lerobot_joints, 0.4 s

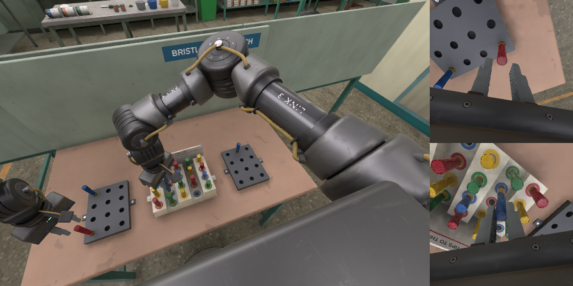R joints 96 -10 -113 94 -66 4 146, 428 53 131, 0 0 -100, -75 67 0, 16. L joints 101 53 -124 130 -66 -10 -147, 382 343 133, 0 0 -100, -77 64 0, 27. Torso joints 820. Base. Camera 121 -25 689, 58 -21 -79, -34 -94 0
{"right_j1.pos": 95.7, "right_j2.pos": -10.4, "right_j3.pos": -112.7, "right_j4.pos": 93.7, "right_j5.pos": -66.1, "right_j6.pos": 4.0, "right_j7.pos": 145.7, "right_grip.pos": 14, "left_j1.pos": 100.9, "left_j2.pos": 52.5, "left_j3.pos": -123.6, "left_j4.pos": 129.6, "left_j5.pos": -66.4, "left_j6.pos": -10.3, "left_j7.pos": -147.0, "left_grip.pos": 25, "t1.pos": 819.8, "forward.pos": 0.0, "left.pos": 0.0, "turn_left.pos": 0.0}

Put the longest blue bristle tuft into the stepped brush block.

{"right_j1.pos": 95.3, "right_j2.pos": -10.4, "right_j3.pos": -112.9, "right_j4.pos": 93.7, "right_j5.pos": -66.0, "right_j6.pos": 3.6, "right_j7.pos": 145.6, "right_grip.pos": 0, "left_j1.pos": 100.4, "left_j2.pos": 52.5, "left_j3.pos": -123.7, "left_j4.pos": 129.3, "left_j5.pos": -66.2, "left_j6.pos": -10.8, "left_j7.pos": -147.2, "left_grip.pos": 25, "t1.pos": 819.7, "forward.pos": 0.0, "left.pos": 0.0, "turn_left.pos": 0.0}
